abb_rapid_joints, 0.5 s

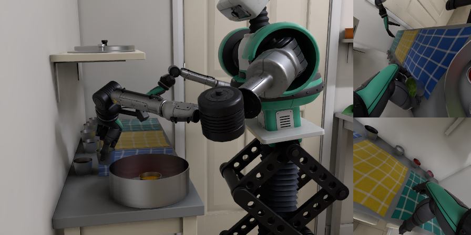R joints -21 49 36 122 57 -72 5, 405 -437 882, 0 0 -100, 100 0 0, 96, tips 15 -12 123, 21 106 124, 4 106 125, -13 107 122, -28 104 102. L joints 68 47 -64 95 96 -63 -71, 532 110 884, 31 -5 -95, 20 98 1, 32, tips 15 -14 124, 15 -77 126, 6 -45 62, -10 -43 56, -22 -42 51. Torso joints 237. Base. Camera 378 1169 1211, -5 -98 -21, -100 6 -2
T_ROB_R: MoveAbsJ [-20.8,48.9,36.3,122.5,56.5,-71.7,4.6], vmax, fine, tool0;
T_ROB_R: g_MoveTo 96.0;
T_ROB_R: Set_thumb [14.9,-12.0,123.1];
T_ROB_R: Set_index [21.1,105.6,124.2];
T_ROB_R: Set_middle [3.9,106.3,125.3];
T_ROB_R: Set_ring [-12.6,106.7,121.6];
T_ROB_R: Set_little [-28.2,104.3,102.2];
T_ROB_L: MoveAbsJ [67.6,47.3,-63.7,94.7,95.9,-62.7,-70.9], vmax, fine, tool0;
T_ROB_L: g_MoveTo 32.3;
T_ROB_L: Set_thumb [15.0,-13.7,124.3];
T_ROB_L: Set_index [15.3,-77.1,125.7];
T_ROB_L: Set_middle [6.2,-44.9,62.4];
T_ROB_L: Set_ring [-10.0,-43.1,55.8];
T_ROB_L: Set_little [-21.8,-41.8,51.3];
Set_torso [237.2];
Set_base [0.0,0.0,0.0];

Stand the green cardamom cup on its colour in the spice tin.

T_ROB_R: MoveAbsJ [-20.7,49.0,36.5,122.6,56.6,-71.9,4.7], vmax, fine, tool0;
T_ROB_L: MoveAbsJ [69.6,51.4,-61.1,91.2,105.5,-72.9,-85.8], vmax, fine, tool0;
T_ROB_L: g_MoveTo 16.8;
T_ROB_L: Set_thumb [15.1,-24.5,123.3];
T_ROB_L: Set_index [16.1,-66.5,124.5];
T_ROB_L: Set_middle [6.3,-44.9,62.3];
T_ROB_L: Set_ring [-10.2,-43.4,55.5];
T_ROB_L: Set_little [-21.4,-41.8,51.3];
Set_torso [236.0];
